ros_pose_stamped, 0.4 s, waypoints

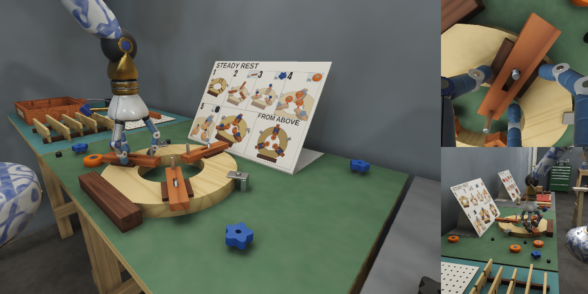R 427 -30 53, -1 1 -100, 86 51 0, 63, tips 0 -39 147, 36 21 147, -33 19 146. Base. Camera 188 -589 279, 66 67 -35, 71 -70 -1
pose: {position: {x: 0.4274, y: -0.0298, z: 0.0531}, orientation: {x: -0.494, y: -0.869, z: -0.001, w: 0.006}}
gripper: {position: 0.0629}
thumb: {thumb_x: 0.0000, thumb_y: -0.0386, thumb_z: 0.1468}
index: {index_x: 0.0359, index_y: 0.0206, index_z: 0.1467}
middle: {middle_x: -0.0333, middle_y: 0.0190, middle_z: 0.1465}
base: {forward: 0.0000, left: 0.0000, turn_left: 0.000}

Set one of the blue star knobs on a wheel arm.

pose: {position: {x: 0.4252, y: -0.0596, z: 0.1024}, orientation: {x: -0.579, y: -0.815, z: -0.003, w: -0.014}}
gripper: {position: 0.0612}
thumb: {thumb_x: 0.0000, thumb_y: -0.0384, thumb_z: 0.1468}
index: {index_x: 0.0335, index_y: 0.0190, index_z: 0.1471}
middle: {middle_x: -0.0336, middle_y: 0.0190, middle_z: 0.1465}
